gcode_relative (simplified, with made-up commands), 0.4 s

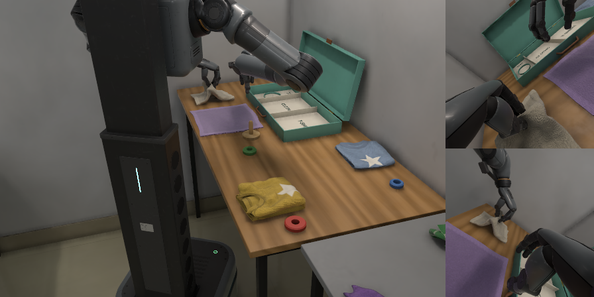R 437 -200 125, 17 6 -98, 91 38 18, 51, tips 17 13 123, 27 80 125, 6 81 124, -16 81 121. L 569 -13 68, 3 -7 -100, -46 88 -8, 4, tips 15 -32 124, 24 -51 125, 6 -52 126, -13 -48 121. Base. Camera -1123 -586 725, 83 27 -48, 28 -96 -5

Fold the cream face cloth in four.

T1 G91 G1 X0.0 Y0.0 Z0.0 A0.0 B0.0 C0.0 S51.3
T2 G91 G1 X11.0 Y-19.0 Z45.2 A-6.7 B-3.7 C0.3 S0.0
T2 M100 (thumb) 0.7 -1.3 -0.6
T2 M100 (index) -0.1 1.4 -0.6
